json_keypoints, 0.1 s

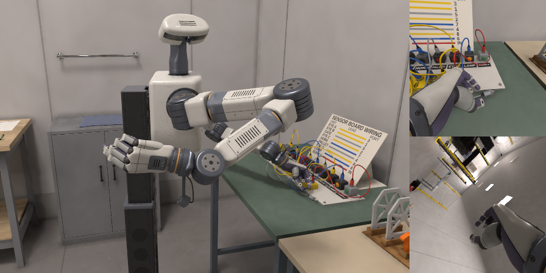R -99 -524 453, -76 60 25, -60 -79 8, 12, tips 15 28 125, 15 66 125, 6 44 74, -10 40 66, -22 39 59. L 600 88 48, 23 -57 -79, -93 -38 0, 11, tips 15 -29 124, 15 -66 125, 7 -44 74, -10 -40 66, -22 -39 60. Base. Camera 58 -1311 710, 6 96 -29, 100 -7 0
{"right": {"points": [-8.1, -596.5, 422.7, -89.5, -511.7, 451.6, -108.9, -537.3, 454.1], "thumb": [15.1, 27.7, 124.6], "index": [15.2, 65.9, 125.3], "middle": [6.5, 43.8, 73.8], "ring": [-10.0, 40.5, 66.2], "little": [-21.6, 38.8, 59.1]}, "left": {"points": [572.9, 156.9, 142.8, 585.9, 82.4, 48.4, 614.8, 94.1, 48.3], "thumb": [15.1, -28.5, 124.5], "index": [15.3, -65.8, 125.1], "middle": [6.6, -43.5, 73.9], "ring": [-9.7, -40.5, 65.9], "little": [-21.7, -38.8, 59.7]}, "base": [0.0, 0.0, 0.000]}

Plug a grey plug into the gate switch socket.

{"right": {"points": [-8.0, -596.6, 422.6, -89.4, -511.7, 451.6, -108.9, -537.4, 454.1], "thumb": [15.0, 28.1, 124.7], "index": [15.2, 65.8, 125.3], "middle": [6.4, 43.9, 74.0], "ring": [-10.0, 40.5, 65.8], "little": [-21.3, 39.0, 59.2]}, "left": {"points": [583.5, 143.2, 133.9, 596.5, 68.7, 39.4, 625.4, 80.4, 39.3], "thumb": [15.1, -28.6, 124.5], "index": [15.3, -66.0, 125.3], "middle": [6.5, -43.4, 73.9], "ring": [-9.7, -40.5, 65.4], "little": [-21.5, -38.8, 59.7]}, "base": [-0.1, 0.1, 0.000]}
